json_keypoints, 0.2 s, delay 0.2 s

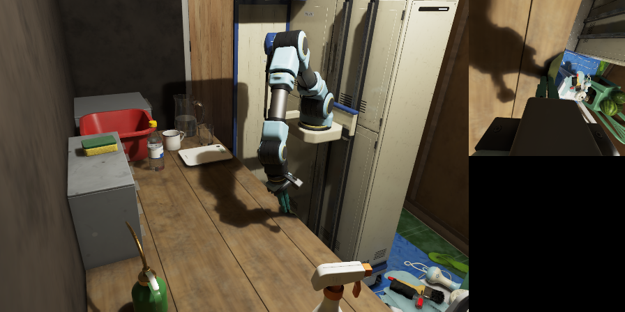R 487 -467 28, -7 31 -95, -19 93 32, 3. Camera 1288 -1017 676, -82 37 -43, 40 92 1
{"arm": {"points": [495.4, -504.0, 141.4, 489.6, -477.1, 24.0, 485.3, -456.0, 31.3]}}

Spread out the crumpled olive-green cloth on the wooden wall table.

{"arm": {"points": [497.9, -489.8, 142.6, 491.6, -465.2, 24.6, 486.3, -441.9, 32.4]}}
